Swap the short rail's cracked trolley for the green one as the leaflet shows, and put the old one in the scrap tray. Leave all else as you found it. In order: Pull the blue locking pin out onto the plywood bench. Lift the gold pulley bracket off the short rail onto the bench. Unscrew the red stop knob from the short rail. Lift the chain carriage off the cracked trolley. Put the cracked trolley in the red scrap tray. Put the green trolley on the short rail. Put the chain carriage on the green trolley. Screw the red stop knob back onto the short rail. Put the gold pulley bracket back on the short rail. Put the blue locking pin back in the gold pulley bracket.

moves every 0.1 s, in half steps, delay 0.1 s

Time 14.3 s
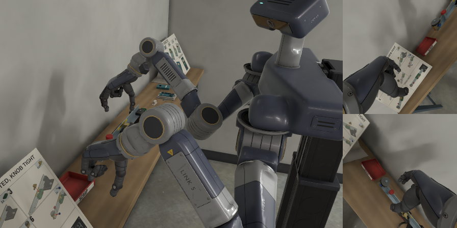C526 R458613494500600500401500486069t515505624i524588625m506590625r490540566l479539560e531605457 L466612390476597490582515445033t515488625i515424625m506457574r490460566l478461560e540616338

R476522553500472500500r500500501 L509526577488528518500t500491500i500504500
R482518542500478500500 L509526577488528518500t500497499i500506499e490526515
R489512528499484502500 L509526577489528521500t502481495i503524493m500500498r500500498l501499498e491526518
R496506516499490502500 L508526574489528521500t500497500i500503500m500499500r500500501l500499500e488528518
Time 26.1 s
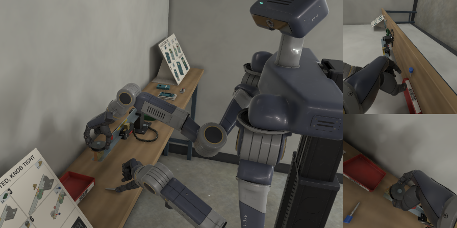C526 R441647484499600500403499524043t515517624i524576625m506575625r490540559l479540554e537622458 L466661446426564518477501403020t515477624i515429625m507456574r490460566l479461559e553659374

L479464416500500491500
L481466422499500493500
Rr500501499l500501499 L483470430499498493500
L487474443499498493500
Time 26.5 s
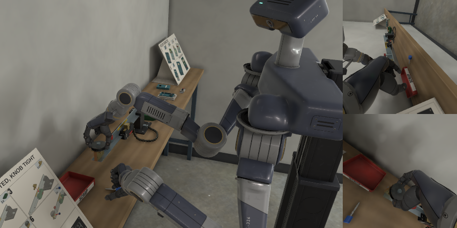C526 R441647484499600500403499524043t515517624i524576625m506575625r490541557l479540552e537622458 L462655430429568518477502403020t515478624i515429625m507456574r490460566l479461559e550654365

L490480459
Rr499501499l500501499 L494488474
L499494486498500499500
L501496494
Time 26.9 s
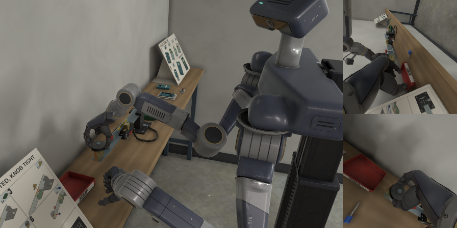C526 R441647484499600500403499524043t515517624i524576625m506575625r490542556l478542551e537622458 L460652421431570517478502403020t515478624i515429625m507456574r490460566l479461559e548649360

hold
hold
R504476502
R504456502
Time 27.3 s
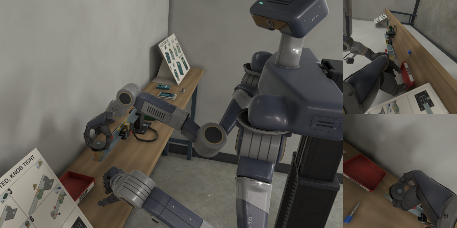C526 R441647484500600500403499524043t515517624i524576625m506575625r490542556l478542551e537622458 L460652421431571517478502403020t515478624i515429625m507456574r490460566l479461559e548649360

R504448502
R504448500 L504498502
R507444499
R513448498e493468492
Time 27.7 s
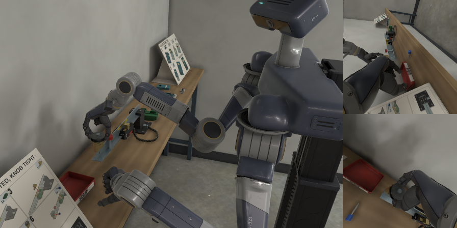C526 R441636483499600500403499524043t515517624i524575625m506575625r490542556l478542551e535617458 L460652421431571517478502403020t515478624i515429625m507456574r490460566l479461559e548649360

R537472490
R564498478
R580512470
R581518471
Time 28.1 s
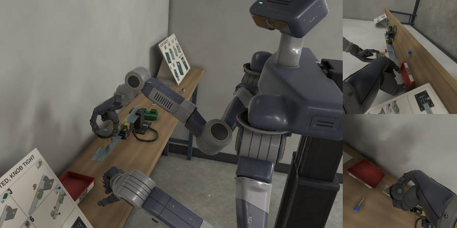C526 R451632480499600500403499524043t515517624i524575625m506575625r490542556l478542551e539616453 L460652421431571517478502403020t515478624i515429625m507456574r490460566l479461559e548649360

R572532475e563540479
R556546480e558540488
R536562488e547544500
R519574494e537546511
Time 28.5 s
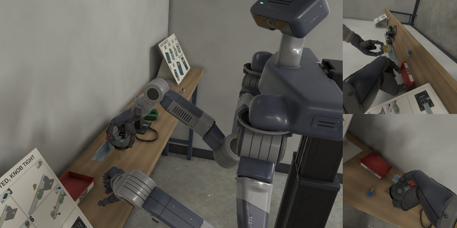C526 R465640474499600500403499524043t515517624i524575625m506575625r490542556l478542551e553626449 L460651421431571517478502403020t515478624i515429625m507456574r490460566l479461559e548649360

R509582500e532546517
R504584502e530544520
R504576502e524538519
R504562502e520530518
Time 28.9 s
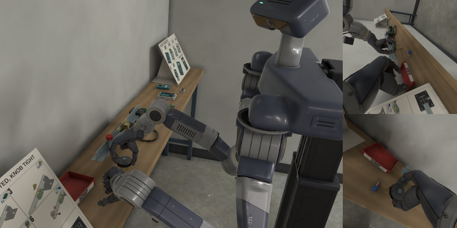C526 R466660474499600500403499524043t515517624i524575625m506575625r490542556l478542551e562638454 L460652421431571517478502403020t515478624i515429625m507456574r490460566l479461559e548649360

R502542501e514520512
R502524501e508510506
hold
R504502502
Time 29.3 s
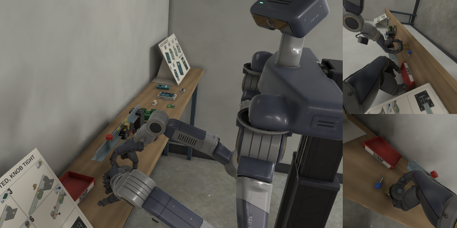C526 R466667474499600500403499524043t515517624i524575625m506575625r490542556l478542551e564640455 L460652421431571517478502403020t515478624i515429625m507456574r490460566l479461559e548649360

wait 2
R504502502500500500500t501516497i499491498m500492498r500501500
Rt500506500i500497500m500497500
Rt500499500i500501500m500501500r500499500
Rt500498500i500502500m500502500r500499500
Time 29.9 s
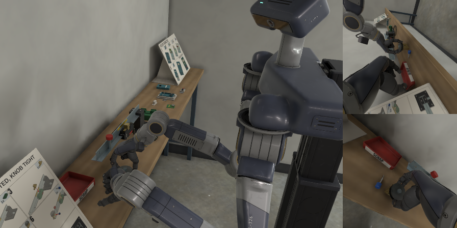C526 R466667474499600500403499524045t515515625i524576626m506575625r490542556l478542551e564641455 L460652421431571517478502403020t515478624i515429625m507456574r490460566l479461559e548649360

Rt500497500i500503500m500504500
Rt500497500i500504500m500505500
Rt500488500i500513500m500513500r500499502l500498504
R502498501t500491500r500499506l500499503
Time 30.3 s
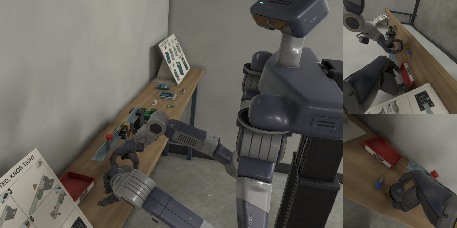C526 R466667474499600500403499524053t515512624i524580625m506580625r490542556l478542551e564641456 L460652421431571517478502403020t515478624i515429625m507456574r490460566l479461559e548649360

Ri500507500r500499505l501498506
Rt500499500l501500503
R502494501r500500502l500500503
R502470501r500500502l500500502
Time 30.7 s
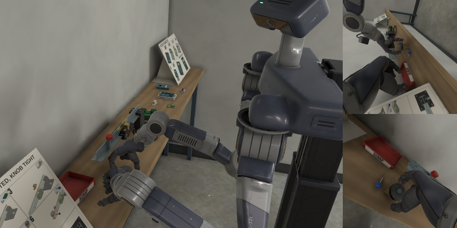C526 R466667474499600500403499524071t515504625i524590626m506589625r490540562l479540556e564641455 L460652421431571517478502403020t515478624i515429625m507456574r490460566l479461559e548649360

R501442503t500504500i500497500m500496501r500500504l500499503
R500430504500506500500t500511500i500489500m500488501
R498428508500512500500t500511500i500489500m500488500
R496428512500522500500t500510500i500489500m500488500r500500501e471454478
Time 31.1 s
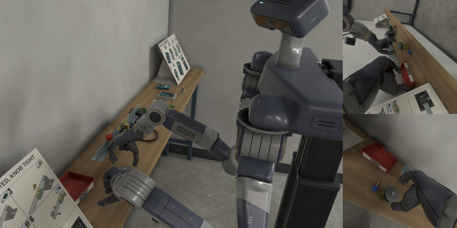C526 R466655474499600500404499527057t515511625i524583626m506582626r490540565l478539559e561636453 L460652421431571517478502403020t515478624i515429625m507456574r490460566l479461559e548649360

R492430516500530500500t500510500i500493500m500494500e468450479
R492444516500528500500i500494500m500495500
R492460514500524500500t500503500i500495500m500496500
R494468515500522500500i500498500m500498500
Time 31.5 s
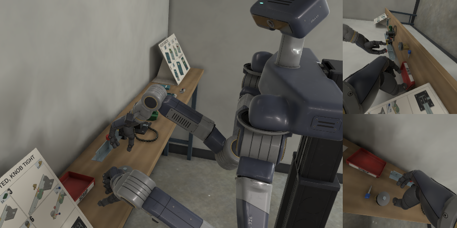C526 R464642477499600500411499545037t515521625i524573626m506573625r490540566l478539559e555627449 L460652421431571517478502403020t515478624i515429625m507456574r490460566l479461559e548649360

R494470515500520500500t501508498i499495499m500495499r500500499l501500499
R489472521500526500500t500502500i500499500m500499500r500500501l501500500
R484476526500532500500r500500501
R481484531500534500500m500502500r500500501
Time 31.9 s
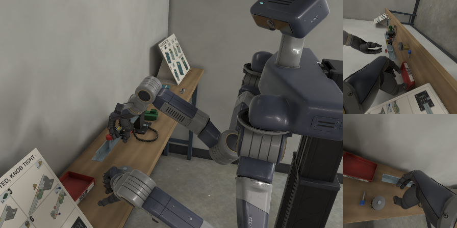C526 R461636481500600500421500562030t515525624i524570625m506569625r490540566l479539559e550622449 L460652421431571517478502403020t515478624i515429625m507456574r490460566l479461559e548649360

R480492533500534500500i500501500
R478498536500534500500
R478502538500536500500e463480519
R476502537500536500500e461478522
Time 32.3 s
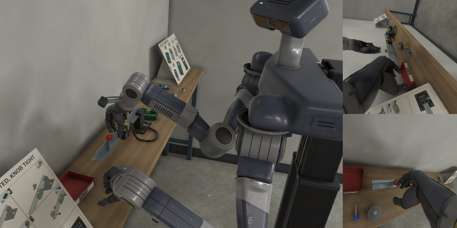C526 R456635488500600500440500580033t515523625i524571626m506571625r490540567l479539559e542618452 L460652421431571517478502403020t515478624i515429625m507456574r490460566l479461559e548649360

R476504537500536500500e461480527
R478504538501534503500e460480528
R480504533499532502500
R487502525500524500500
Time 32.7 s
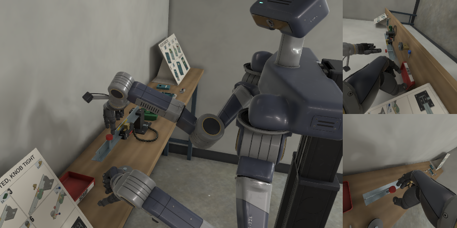C526 R449636497500600500466500594033t515523625i524571626m506571625r490540567l479539559e532613459 L460652421431571517478502403020t515478624i515429625m507456574r490460566l479461559e548649360

R494500515500514500500
R498498508
R501498503500502500500
hold
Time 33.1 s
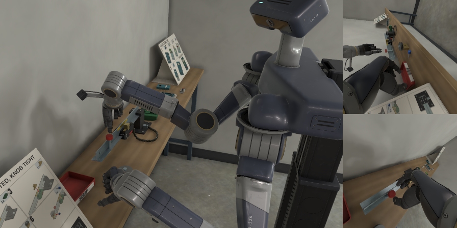C526 R448636499500600500472500596033t515523625i524571626m506571625r490540567l479539559e530611461 L460652421431571517478502403020t515478624i515429625m507456574r490460566l479461559e548649360

hold
hold
R503516504
R501534503
R502540501
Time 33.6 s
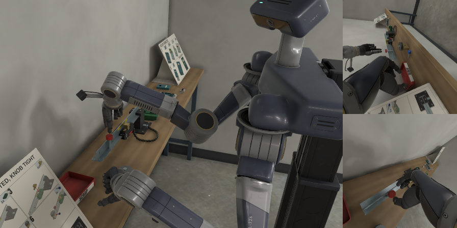C526 R448638499500600500473500596033t515523625i524571626m506571625r490540567l479539559e530613462 L460652421431571517478502403020t515478624i515429625m507456574r490460566l479461559e548649360

R502538501499500502500
R504528502
R504516502
R502506501
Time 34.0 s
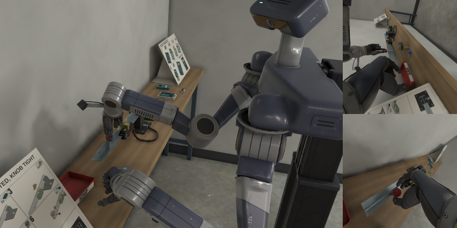C526 R448645499500600500473500596033t515523625i524571626m506571625r490540567l479539559e531617462 L460652421431571517478502403020t515478624i515429625m507456574r490460566l479461559e548649360

hold
hold
Rt500505500i500495500m500496500
Rt500506500
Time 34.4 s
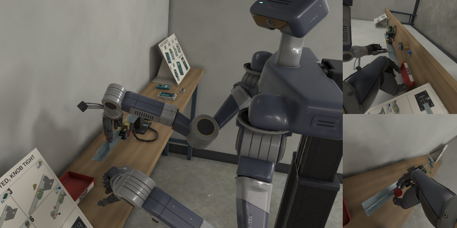C526 R448646499500600500473500596031t515524625i524570626m506570625r490540567l479539559e531617462 L460652421431571517478502403020t515478624i515429625m507456574r490460566l479461559e548649360

Rt500506500i500494500m500496500
Rt500501500i500494500m500496500
Ri500494500m500496500
Ri500496499m500496500
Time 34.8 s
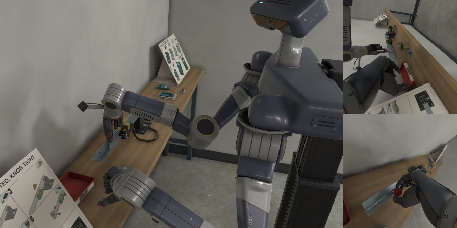C526 R448646499500600500473500596023t515527625i524564626m506565625r490540567l479539559e531617462 L460652421431571517478502403020t515478624i515429625m507456574r490460566l479461559e548649360

Ri500500499m500495500
Rm500495500
Rt500509498i499496499m500498499r500500499
Rt502522493i498490497m500493496r500500497l500500498
R504500502500498500500t502528490i498487496m500489494
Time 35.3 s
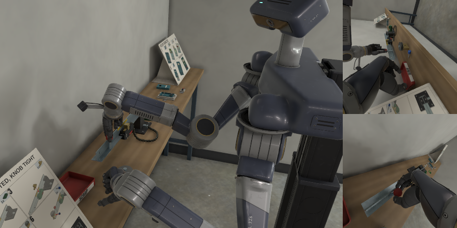C526 R448646499500600500473500596022t515526625i524563625m506562626r490540566l479539559e531617462 L460652421431571517478502403020t515478624i515429625m507456574r490460566l479461559e548649360

R504498502500486500500r500500497l501500497
R504498505500474500500t502525491i498487496m499489495r500500497e513508489
R504498505500468500500t502527491m499488495r500500497l501500498
R504498505500468500500t501530489i497485495m499487494r500500497l500500498
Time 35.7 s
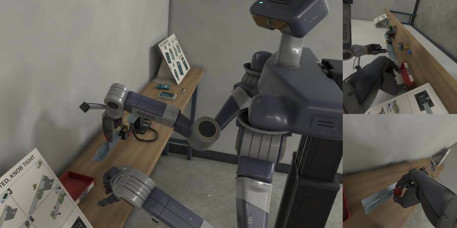C526 R448646499500600500460500592018t518529624i524562625m506561625r490540562l479539556e534619460 L460652421431571517478502403020t515478624i515429625m507456574r490460566l479461559e548649360

R504498505500468500500t499533486i497482493m499487493r500500497l500500498
R504498505500468500500t498534485i497481493m499486493l500500498
R503498504500468500500t496534485m500487494r500501497l500501498
R504498505500466500500l500501498
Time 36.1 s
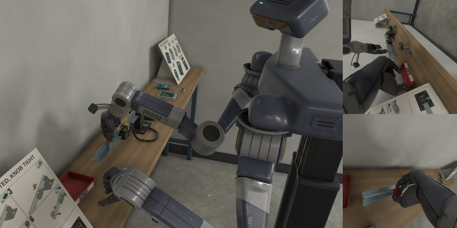C526 R448646499500600500440500580016t521530624i524562625m505560624r490540559l479539554e536622459 L460652421431571517478502403020t515478624i515429625m507456574r490460566l479461559e548649360

R502498505499466502500
R503498504499468502500t492533485i496480492m500489494r500501499l500501499e505500496
R501498503500468500500
R500498500500466500500t488533486m500491495r499501499l500501499
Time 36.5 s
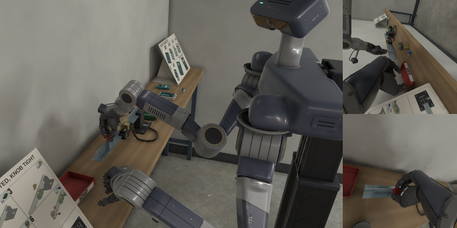C526 R448646499500600500424500565015t525530624i524563626m505558624r490541557l479541552e538623458 L460651421431571517478502403020t515478624i515429625m507456574r490460566l479461559e548649360

R500498500500466500500
R500498500500466500500t487533486r499501499
R500498500500466500500t486533485r500502499
R500498500499468502500
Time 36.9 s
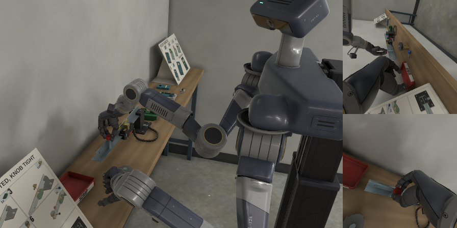C526 R448646499500600500411500545016t523530624i524563626m505558624r490542556l478542551e538623459 L460652421431571517478502403020t515478624i515429625m507456574r490460566l479461559e548649360

R503498504499480502500t492533486i497481493m501487494
Rt500532487i497484494m500483493
R503498511 L503498504500500500500
Rt508532487i497488495m499482492
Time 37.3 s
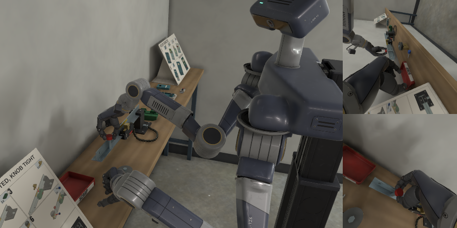C526 R447646498499600499405500530016t506530623i524558625m507564625r490543556l478542551e537623459 L460652421431571517478502402020t515478624i515429625m507456574r490460566l479461559e548649360

R504498502500500500500
Rt509533487m499482492
hold
Rt510533487
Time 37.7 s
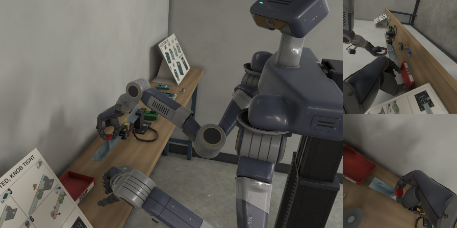C526 R447646498499600499405499530016t507530623i525558625m508564625r490543556l478542551e537623459 L460652421431571517478502403020t515478624i515429625m507456574r490460566l479461559e548649360

R502498501500500500500
Rt512533487
hold
hold
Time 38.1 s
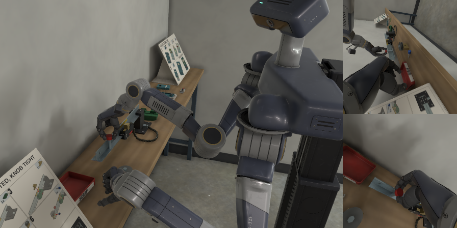C526 R447646498499600500405499530016t508529624i525558625m507564625r490543556l478542551e537623459 L460652421431571517478502403020t515478624i515429625m507456574r490460566l479461559e548649360

R504498502500498500500t511532487
R504498505501486498500t505516496i498494498m499491497
R504498509499470497500t499500500i500499500m500500501
R504500509498442499500i500499500m500501500
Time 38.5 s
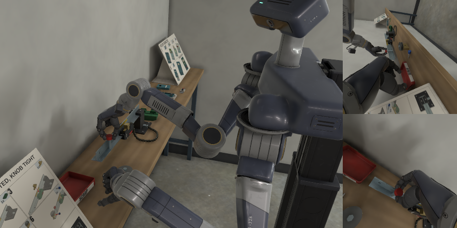C526 R448646498500600500403500525017t511529624i525559625m507563625r490543556l478542551e537623460 L460652421431571517478502403020t515478624i515429625m507456574r490460566l479461559e548649360

R503500506500420500500m501500500
R503500506500410500500e450480546
R504500505498406499500
R504498502497406501500
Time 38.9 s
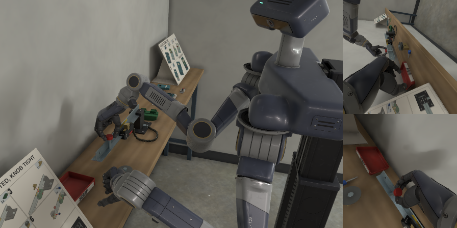C526 R447646499501600500406501465021t509527624i526562626m507564625r490543556l478542551e526620470 L460652421431571517478502403020t515478624i515429625m507456574r490460566l479461559e548649360

R504498502499406502500i498495498
R505498503500406500500t500502499i498494498e452466574
R505498503498406499500t500503499
R505498503498406499500t507506500i498496499m499498500r500497510l501497508
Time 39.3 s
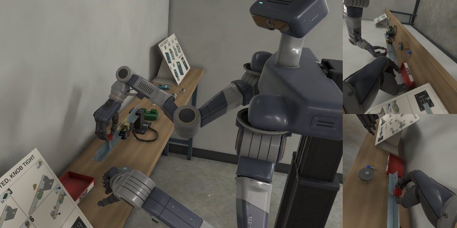C526 R447646498500600501452501413020t508528624i525562626m507564625r490543556l478542551e516614485 L460652421431571517478502402020t515478624i515429625m507456574r490460566l479461559e548649360

R504498505498410499500t507512498i498493498m499495498r500497508l501498507
R504498505498430499500t507519495i498490497m499492497r500499504l500499503
R507498504500454500500t502516496i498490497m499494498r500500498l500500498 L504498502
R507498504500482500500t500504499i499496499m500499500r500500498l500500498
